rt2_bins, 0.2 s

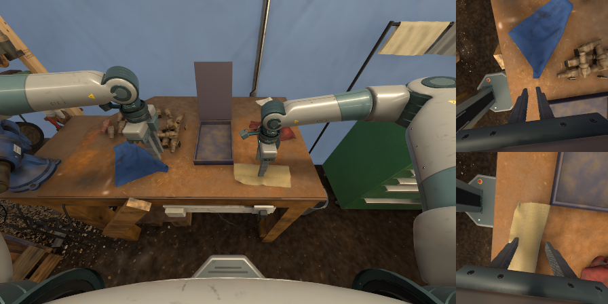R 514 -134 93, 0 0 -100, 100 -1 0, 71. L 501 259 191, 0 0 -100, 100 0 0, 22. Base. Head 0 50. Camera 133 1 641, 64 0 -77, 0 -100 0

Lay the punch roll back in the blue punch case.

0 128 128 119 128 128 128 113 128 128 128 128 128 128 212 128 128 128 128 128
